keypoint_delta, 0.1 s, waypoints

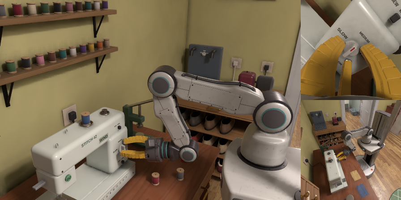R -91 552 845, -95 15 26, 1 -85 53, 34. Camera 702, 0 38 92, 100 -1 0

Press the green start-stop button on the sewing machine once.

R500500501501496501500504496
